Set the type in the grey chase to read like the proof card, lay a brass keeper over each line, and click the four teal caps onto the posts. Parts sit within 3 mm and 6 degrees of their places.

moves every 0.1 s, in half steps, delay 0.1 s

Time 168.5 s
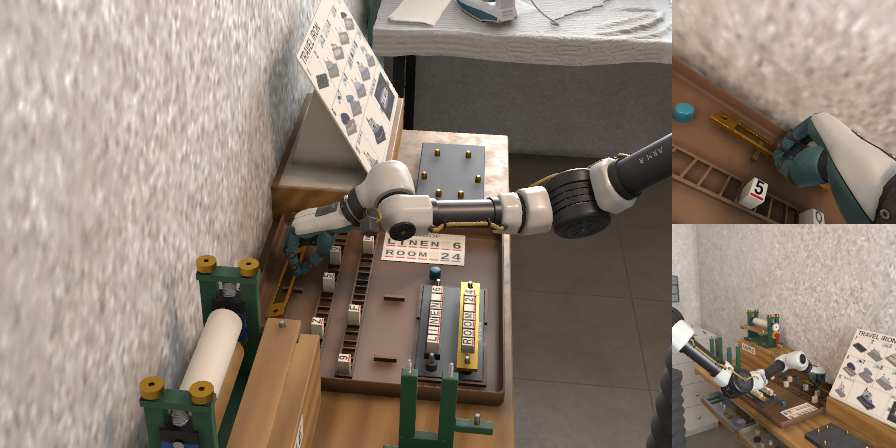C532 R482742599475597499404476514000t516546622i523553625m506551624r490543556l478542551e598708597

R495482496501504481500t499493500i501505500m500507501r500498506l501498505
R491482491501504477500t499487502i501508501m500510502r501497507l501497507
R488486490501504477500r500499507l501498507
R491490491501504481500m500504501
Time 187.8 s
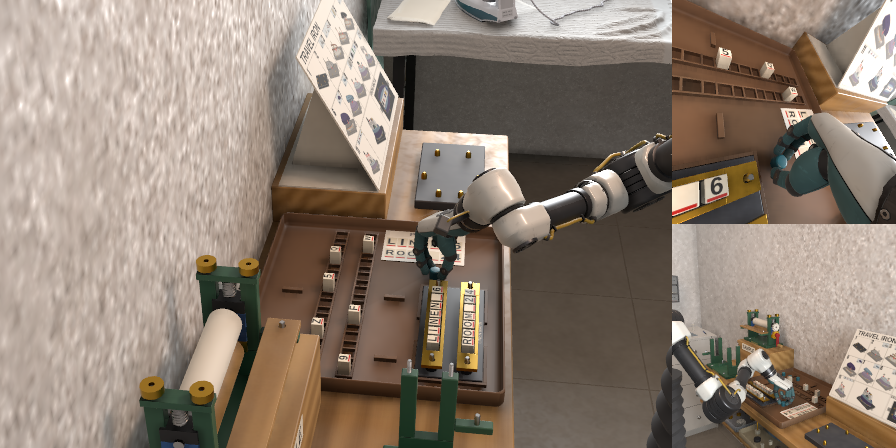C532 R541744602500600500433500574015t515530625i524559626m506560626r490540566l478539559e629710619

Rt500502499i499499499m500498499
Rt501509498i499497499m500496498r500500499
Rt502516496i499495498m500493497r500500497l501500497
Rt501514496
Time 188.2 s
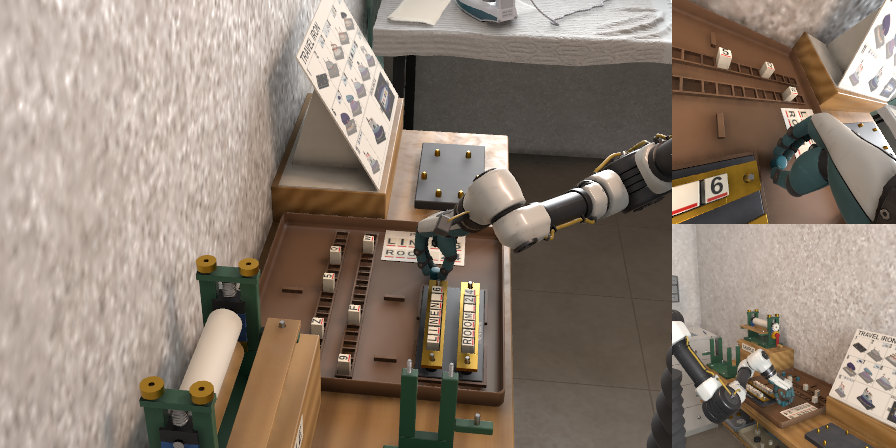C532 R541745601500600500433500574013t515531624i524558625m506560625r490540565l478539559e629710619

R499494498r500500497
R499480498r500500497l501500498
R501462497t501512497i498494498m499493497l501500498
R507450492500496500500r500500497l500500498
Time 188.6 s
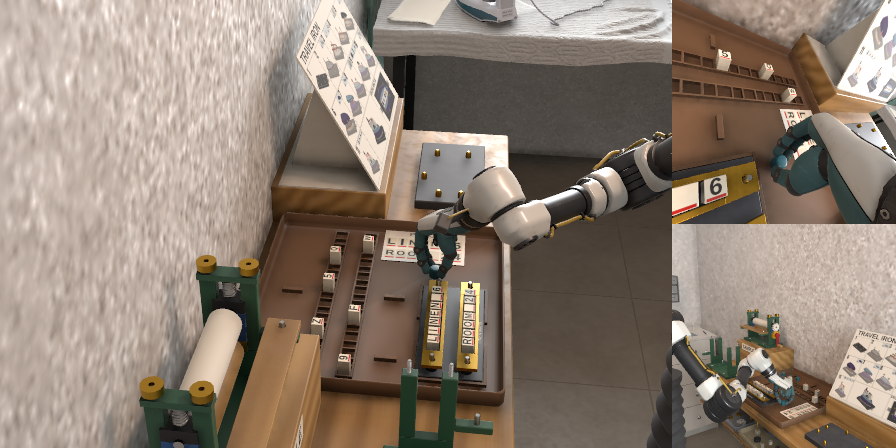C532 R541743601500600500433500574012t515532624i524558625m507560625r490540562l479539556e629709620

R514448484500492500500
R522456473500490500500r500501497l500500498
R528466463500488500500
R536478452499486498500
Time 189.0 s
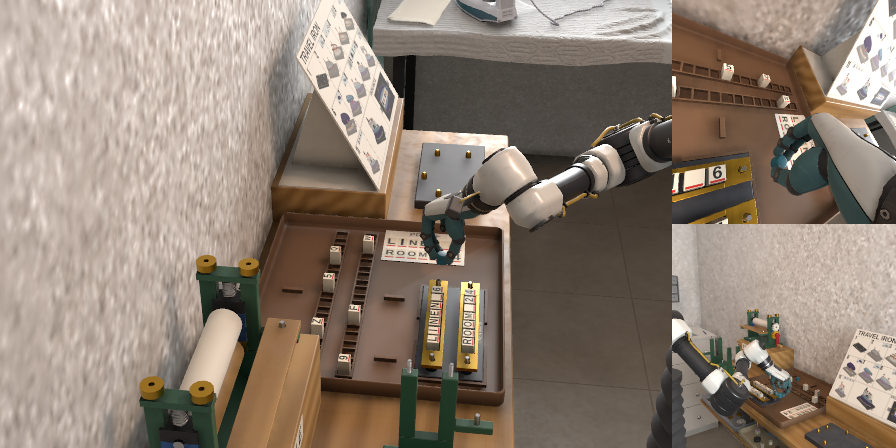C532 R544734598499600500430500571012t515532624i524558625m506560625r490540558l479539553e627701627

R543488444501484497500r500501498l500501499
R541496445500486500500
R536502452500488500500t501513496r499501499l500501499
R524508467t500512496r499501499l500501499
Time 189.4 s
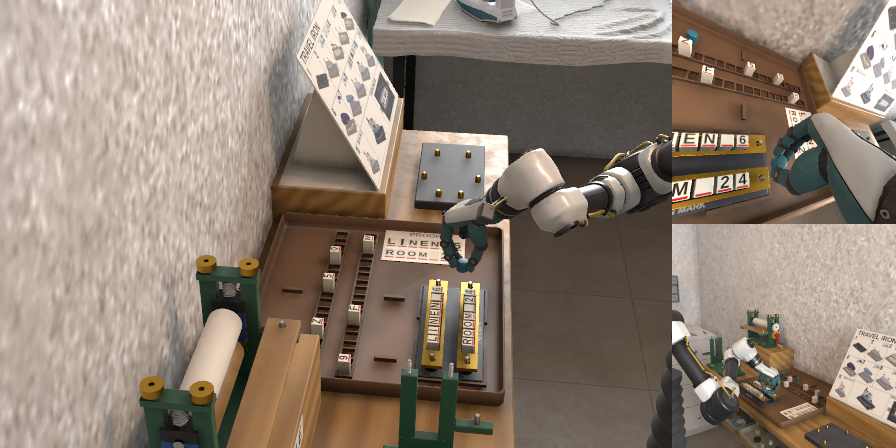C532 R551732589500600500423500564012t515532624i524558625m506560625r490541557l478540552e631710619

R514514479r500502499l500501499
R506512490
hold
hold
